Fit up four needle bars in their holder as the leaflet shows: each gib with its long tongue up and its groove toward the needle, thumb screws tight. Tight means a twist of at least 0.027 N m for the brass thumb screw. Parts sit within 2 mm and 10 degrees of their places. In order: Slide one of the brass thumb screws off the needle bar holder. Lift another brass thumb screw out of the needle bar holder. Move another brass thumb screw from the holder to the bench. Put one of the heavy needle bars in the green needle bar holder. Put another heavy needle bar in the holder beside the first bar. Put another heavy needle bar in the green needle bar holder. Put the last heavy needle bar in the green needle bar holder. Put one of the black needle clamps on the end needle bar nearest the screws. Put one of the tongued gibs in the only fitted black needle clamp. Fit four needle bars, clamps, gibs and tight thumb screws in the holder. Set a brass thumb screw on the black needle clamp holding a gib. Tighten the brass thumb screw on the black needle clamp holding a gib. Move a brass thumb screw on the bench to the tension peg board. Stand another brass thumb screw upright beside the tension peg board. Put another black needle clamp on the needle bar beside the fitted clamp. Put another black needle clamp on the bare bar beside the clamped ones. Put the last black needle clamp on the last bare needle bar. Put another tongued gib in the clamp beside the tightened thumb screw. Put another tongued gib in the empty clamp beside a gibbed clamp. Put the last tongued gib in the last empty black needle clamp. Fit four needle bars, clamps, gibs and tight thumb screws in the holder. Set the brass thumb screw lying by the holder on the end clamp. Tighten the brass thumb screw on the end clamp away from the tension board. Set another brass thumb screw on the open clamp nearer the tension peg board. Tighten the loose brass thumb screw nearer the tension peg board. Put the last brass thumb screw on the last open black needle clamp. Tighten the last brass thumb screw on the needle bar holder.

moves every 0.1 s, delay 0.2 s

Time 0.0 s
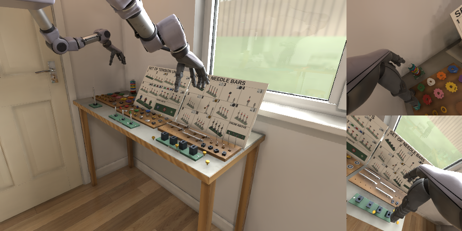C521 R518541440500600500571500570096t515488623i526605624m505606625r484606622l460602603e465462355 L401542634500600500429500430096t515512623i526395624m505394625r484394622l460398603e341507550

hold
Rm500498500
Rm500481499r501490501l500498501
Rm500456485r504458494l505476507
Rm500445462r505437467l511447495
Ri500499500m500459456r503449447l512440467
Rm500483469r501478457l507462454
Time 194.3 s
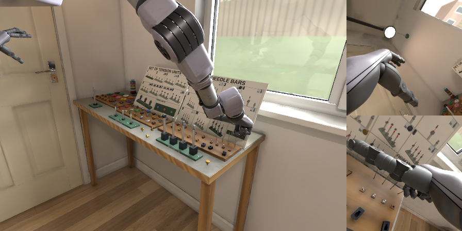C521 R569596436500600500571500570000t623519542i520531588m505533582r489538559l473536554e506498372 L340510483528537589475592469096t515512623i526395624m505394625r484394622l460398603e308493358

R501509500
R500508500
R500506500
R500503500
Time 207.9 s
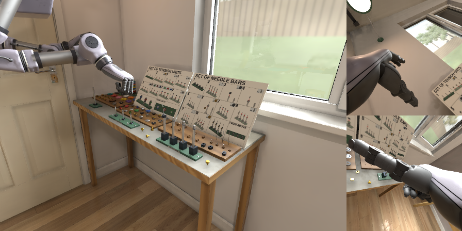C521 R457554440503600491600497497000t623519542i520531588m505533582r489538559l473536554e359513407 L382510574585537538461592498096t515512623i526395624m505394625r484394622l460398603e267493515

R500519500e500519500 L500519500e500519500
R500525500e500521500 L500525500e502523499
R500527500e499522500 L500527500e503525498
R500523500e499522500 L500524500e501523499
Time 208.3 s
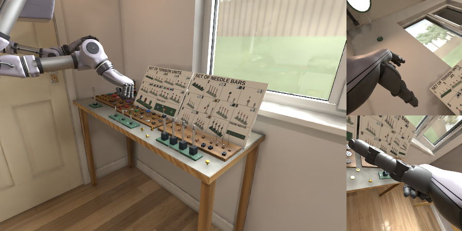C521 R457561440503600491600497496000t623519542i520531588m505533582r489538559l473536554e359517407 L382517574585537538461592498096t515512623i526395624m505394625r484394622l460398603e267497515

R500522500e500522500 L500522500e500522500
R500521500e500521500 L500521500e500521500
R500521500e500521500 L500521500e500521500
R500520500e500521500 L500520500e500520500
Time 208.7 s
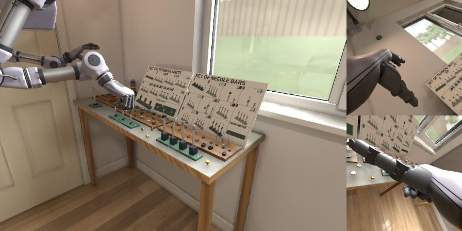C521 R457571440503600491600497496000t623519542i520531588m505533582r489538559l473536554e359526407 L382527574585537538461592498096t515512623i526395624m505394625r484394622l460398603e268507514

R500520500e500521500 L500519500e499520501
R500516500e501521499 L500516500e497519502
R500509500e501515499 L500509500e497512502
R500502500
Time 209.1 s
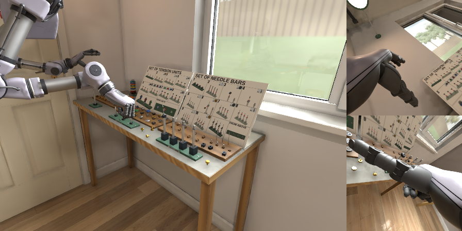C521 R457579440503600491600497496000t623519542i520531588m505533582r489538559l473536554e359535407 L382535574585537538461592498096t515512623i526395624m505394625r484394622l460398603e268516515

hold
hold
hold
hold
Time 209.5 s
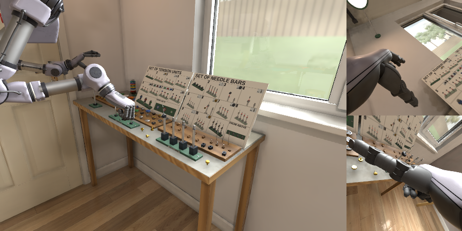C521 R457580440503600491600497497000t623519542i520531588m505533582r489538559l473536554e359539407 L382537574585537538461592498096t515512623i526395624m505394625r484394622l460398603e267519515

Rt499496507i500502506m500500502
Rt487483534i501516526m500507513r500500501
Rt464474557i503540537m500530535r500501503l500500502
Rt435474563i505558529m500558539r500501505l500501503
Rt411486547i505556510m500561526r500502506l500501504
Ri503536498m500536508l500501504
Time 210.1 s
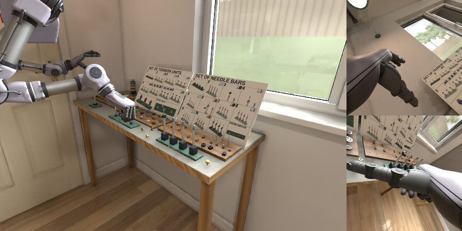C521 R457580440503600491600497496028t610501576i521547615m505542599r489538560l473536554e359539407 L382537574585537538461592498096t515512623i526395624m505394625r484394622l460398603e267519515

Rm500520500
Rt489501501
Rt492500500
hold
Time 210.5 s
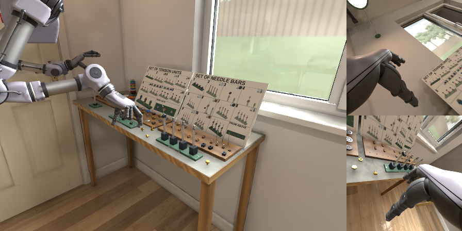C521 R457580440503600491600497497096t523487623i526602625m505600626r489540566l473537559e359539407 L382537574585537538461592498096t515512623i526395624m505394625r484394622l460398603e267519515

Rt496507502i500501500m500499500
R501500503500496500500t499511502i500497500m500495500
R501500508501492501500t500511501i499493500m500492500
R503501517502487501500t500510500i499490500m500490500
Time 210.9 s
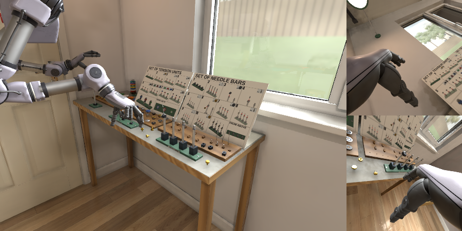C521 R457580440503600491600497496096t515489623i526602626m505606626r489540566l473537560e359539407 L382537574585537538461592498096t515512623i526395624m505394625r484394622l460398603e267519515

R505502527502482501500t499509500i499490500m500490500
R508504539502477502500t499510500i499490500m500489500
R509506548502475503500t500511500i499490500m500489500
R510509552503475502500t500510500i499490500m500489500
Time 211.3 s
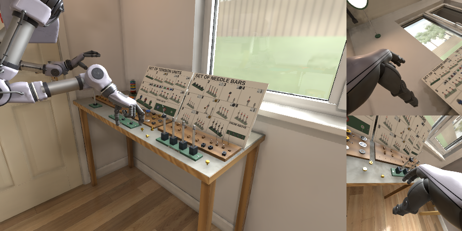C521 R458581446503600493599498514075t515503625i525592626m505595626r489540566l473537560e361540409 L382537574585537538461592498096t515512623i526395624m505394625r484394622l460398603e267519515

R510513552503476502500t500509500i499490500m500489500
R509519546503477502500t500509500i499490500m500489500
R508524539503479502500t500509500i499489500m500489500
R505525527502483502500t500510500i499494500m500489500
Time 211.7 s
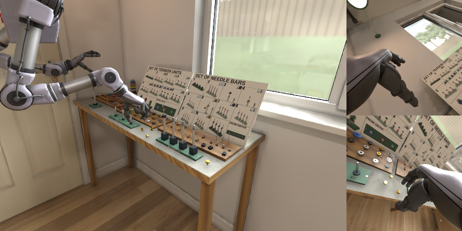C521 R463585467502600497588500548049t515515625i523579626m505581626r489540566l473537560e367548426 L382537574585537538461592498096t515512623i526395624m505394625r484394622l460398603e267519515

R503524517502488501500t500504500i499494500m500494500
R501517508501494501500t500504499m500496499
R500511502500497500500t500504499i500495499m500497499
R500505500t500502500i500499500m500499500
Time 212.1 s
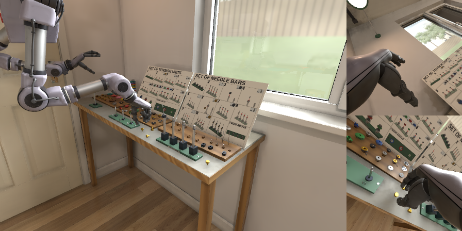C521 R465595480500600500573500569027t515526625i522569626m505568626r489540566l473537560e375551432 L382537575585537538461592498096t515512623i526395624m505394625r484394622l460398603e267519515

R500502499
Ri500501500
hold
hold
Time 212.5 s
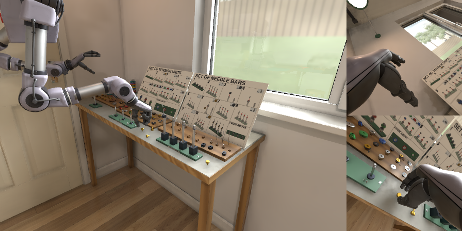C521 R466598481500600500571500571023t515528625i522566626m505566625r489540566l473537560e376551431 L382537574585537538461592498096t515512623i526395624m505394625r484394622l460398603e267519515

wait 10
R500502501
R500505501
R500507501
R500509500
R500509500
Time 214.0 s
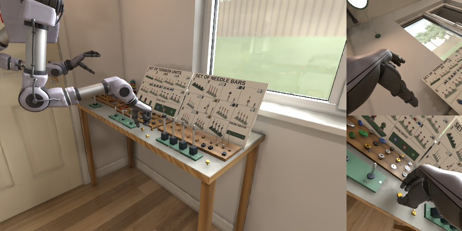C521 R466599481500600500571500570023t515528625i522566625m505566625r489540566l473537560e376551432 L382537574585537538461592498096t515512623i526395624m505394625r484394622l460398603e267519515

R500509500
R500507500
R500504500
R500502500
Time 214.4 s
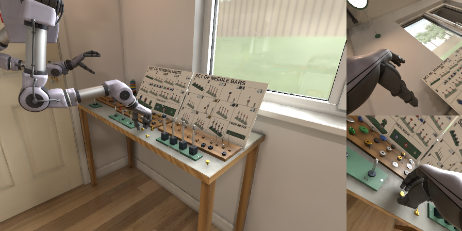C521 R465602481500600500571500570023t515528625i522566625m505566625r489540566l473537560e376551431 L382537574585537538461592498096t515512623i526395624m505394625r484394622l460398603e267519515

hold
hold
hold
Rt500505500i500496500m500496500
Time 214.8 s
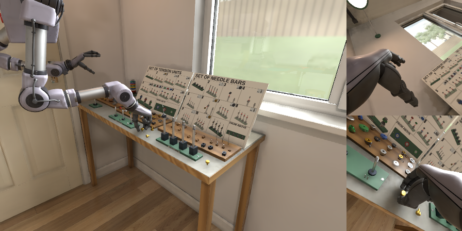C521 R465603481500600500571500570023t515528625i522566625m505566625r489540566l473537560e376551431 L382537574585537538461592498096t515512623i526395624m505394625r484394622l460398603e267519515

Rt500506500i500495500m500495500
Rt500506500i500495500m500494500
Rt500502500i500499500m500499500
Rt501506498i500497499m500497499r500500499l500500499
Rt501511497i500494499m500495498r500500497l500500497
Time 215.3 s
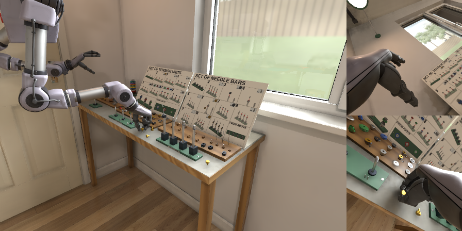C521 R465603481500600500571500570012t515534625i522561625m505561626r489540566l473537560e376551431 L382537574585537538461592498096t515512623i526395624m505394625r484394622l460398603e267519515

Rt501512496i499494498m500494497
Rr500500497l500500497
Ri500495498m500494498r500500497l500500498
Rt500509497l500500498
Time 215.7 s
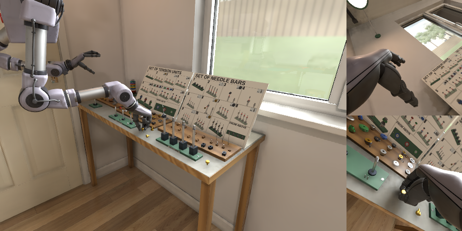C521 R465603481500600500571500570007t516537624i521559625m505559625r489540563l473537557e376551431 L382537574585537538461592498096t515512623i526395624m505394625r484394622l460398603e267519515

Rr500500497l500500498
hold
Rr500501497l500501498
R500499500
